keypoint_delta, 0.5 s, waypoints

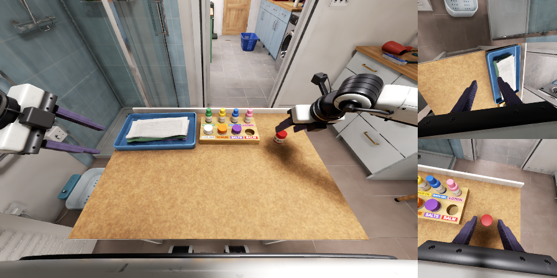R 305 389 379, 0 88 47, 100 0 1, 60. L -328 310 259, 21 89 40, -1 -40 91, 60. Base. Head 0 50. Camera 475, 0 76 64, 100 0 0

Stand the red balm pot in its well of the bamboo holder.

R497529508507500499498500498 L500500500 B500500500
